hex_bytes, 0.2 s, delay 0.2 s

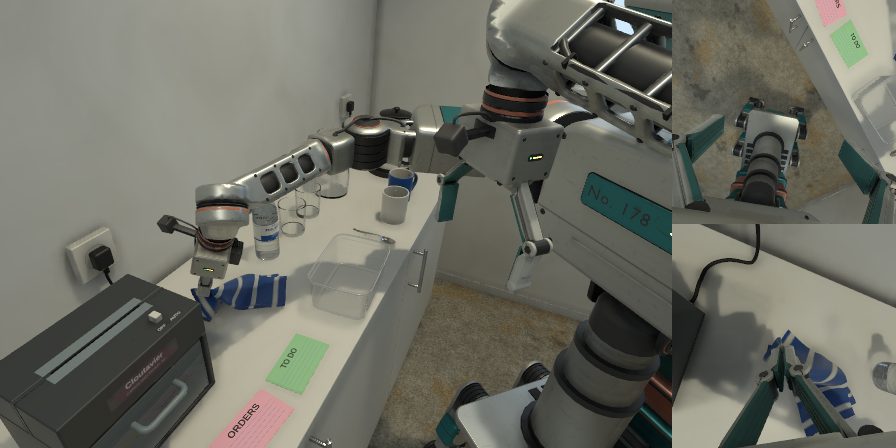R -255 569 654, -32 90 29, -3 -32 95, 2. L 191 307 438, 0 100 0, -34 0 94, 144. Camera 656, 2 53 85, 100 -3 0

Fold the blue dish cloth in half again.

7E274D80486990C69FF868007FF800800800800000
